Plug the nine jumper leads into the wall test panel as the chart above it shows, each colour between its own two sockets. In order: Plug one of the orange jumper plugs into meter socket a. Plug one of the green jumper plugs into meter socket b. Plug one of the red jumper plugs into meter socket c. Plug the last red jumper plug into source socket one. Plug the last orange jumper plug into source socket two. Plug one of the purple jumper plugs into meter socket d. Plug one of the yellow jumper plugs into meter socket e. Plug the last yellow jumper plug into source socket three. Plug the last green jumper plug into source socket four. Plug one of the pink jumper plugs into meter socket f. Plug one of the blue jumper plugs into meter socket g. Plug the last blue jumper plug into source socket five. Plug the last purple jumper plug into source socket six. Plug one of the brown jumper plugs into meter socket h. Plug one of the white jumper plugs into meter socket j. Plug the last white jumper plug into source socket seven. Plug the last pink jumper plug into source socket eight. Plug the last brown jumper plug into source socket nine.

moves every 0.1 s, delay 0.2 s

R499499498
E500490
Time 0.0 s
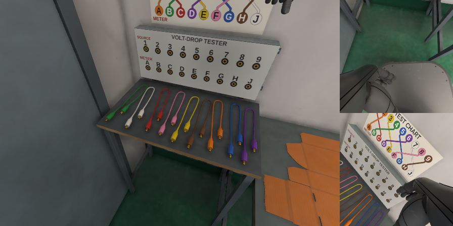C543 R553516345500600500518500598081t513490603i518589604m503590605r489590602l476588586e586499262 L477722241554566447514432428080t513510603i518411604m503410605r489410602l476412586e434620203 E510543

E500466
R500499499 E500439
E500425
E500434
hold
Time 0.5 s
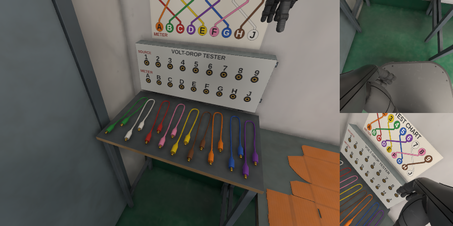C535 R553519344500600500518500598081t513490603i518589604m503590605r489590602l476588586e586502261 L477725240554566447514432428080t513510603i518411604m503410605r489410602l476412586e434624202 E510535

hold
hold
hold
hold
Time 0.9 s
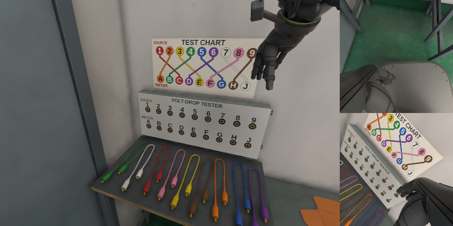C524 R553524343500600500518500598081t513490603i518589604m503590605r489590602l476588586e586507260 L477730239554566447514432428080t513510603i518411604m503410605r489410602l476412586e434628201 E510524

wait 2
L499499499501501500500
L494494502504506502500e499497494
L485485508511514506500e498492487
L472472516518525511500e497485478
L457459522524534518500e496478470
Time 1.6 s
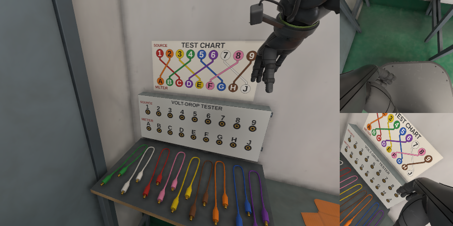C524 R553524343500600500518500598081t513490603i518589604m503590605r489590602l476588586e586507260 L476729239551568447512433426080t513510603i518411604m503410605r489410602l476412586e433627200 E510524

L444449527527539524500e495473466
L437444528526539529500e495472466
L441446525521534528500e496474471
L454458519515525523500e498481480
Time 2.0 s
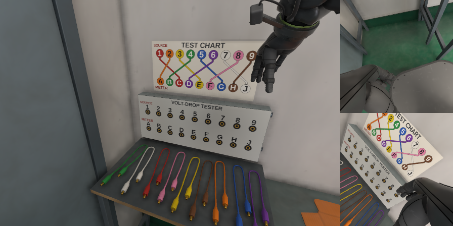C524 R553524343500600500518500598081t513490603i518589604m503590605r489590602l476588586e586507260 L462718246520586454494454411080t513510603i518411604m503410605r489410602l476412586e432620191 E510524

L472474511
hold
hold
L498498500
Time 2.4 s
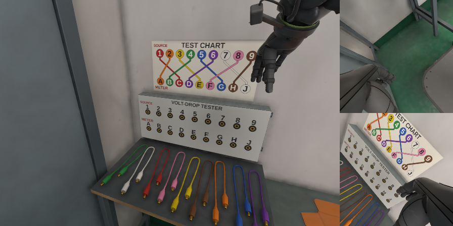C524 R553524343500600500518500598081t513490603i518589604m503590605r489590602l476588586e586507260 L448706253489594467480465408080t513510603i518411604m503410605r489410602l476412586e431616186 E510524

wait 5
L500500498
hold
hold
hold
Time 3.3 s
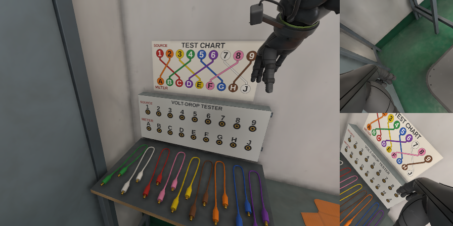C524 R553524343500600500518500598081t513490603i518589604m503590605r489590602l476588586e586507260 L447705253488594468479466408080t513510603i518411604m503410605r489410602l476412586e431615185 E510524

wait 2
Ri501500500r500493501l500499501
Rm501500500r500468497l501483506
Ri502500500m502500500r501447475l505456499
Rr502455458l506448476
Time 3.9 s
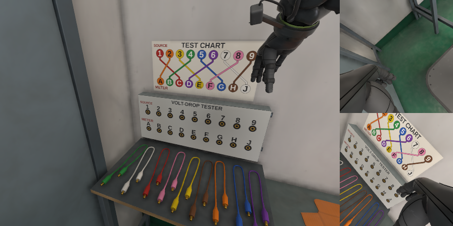C524 R553524343500600500518500598081t513490603i518589604m504590605r489578603l477583588e586507260 L447705253488594468479466408080t513510603i518411604m503410605r489410602l476412586e431615185 E510524

Rr501477462l504465460
Rr501496479l501489469
Rr500499494l500501486
Rr500500498l500500496
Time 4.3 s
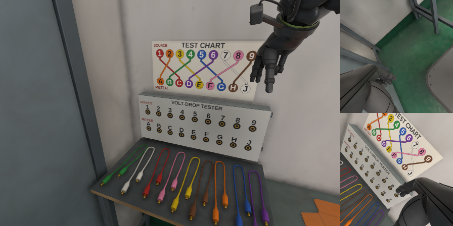C524 R553524343500600500518500598081t513489603i520589604m505590605r491533561l482532555e586507260 L447705253488594468479466408080t513510603i518411604m503410605r489410602l476412586e431615185 E510524

R499498498r500500496l501500497 L500498500
R499494498r501500498l500500498e500494500 L500494500e500495500
R499487499r500500498e500487500 L500487499e500488500
R500479499l500500499e500479500 L499479499e500479500
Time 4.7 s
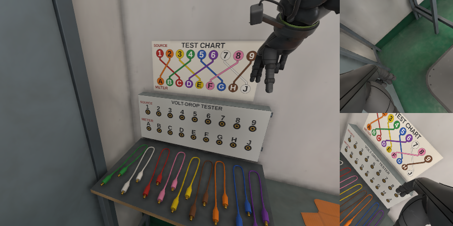C524 R553524343500600500518500598081t513489603i520589604m505590605r492533557l482533551e586507260 L447705253488594468479466408080t513510603i518411604m503410605r489410602l476412586e431615185 E510524

R500471499e499474500 L499472499e500473499
R500466498e498471500 L500466499e500470498
R500466498e498471500 L500467499e500470499
R499468499e499471500 L500468500e500471499
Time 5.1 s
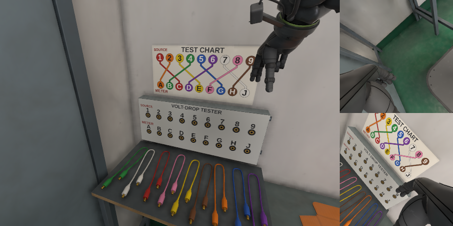C524 R553523343500600500518500598081t513489603i520589604m505590605r491533556l482533550e586506260 L447704253488594468479466408080t513510603i518411604m503410605r489410602l476412586e431615185 E510524

R499469499e500471500 L500470500e500471500
R499470499e500471500 L500470500e500471500
R500470499e500471500 L500470500e500471500
R500471499e501471500 L500472499e500472501
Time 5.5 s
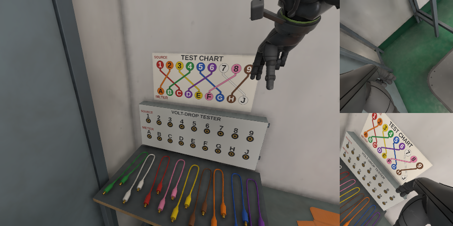C524 R553522343500600500518500598081t513489603i520589604m505590605r491533556l482533550e586506260 L447703253488594468479466408080t513510603i518411604m503410605r489410602l476412586e431614185 E510524

R500470499e500470500 L500470499e500471500
R500470498e500470500 L500471499e500471500
R500471498e501471500 L500471499e500471500
R499471498e501471500 L500472499e500471501
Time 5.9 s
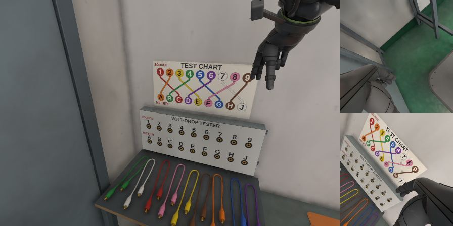C524 R553522343500600500518500598081t513489603i520589604m505590605r491533556l482533550e586506260 L447703253488594468479466408080t513510603i518411604m503410605r489410602l476412586e431614185 E510524

R499470499e500470500 L500471499e500471500
R500470499e500470500 L500470500e500471500
R500472499e501471500 L499472500e500472501
R500478499e503473499 L499478499e501475503
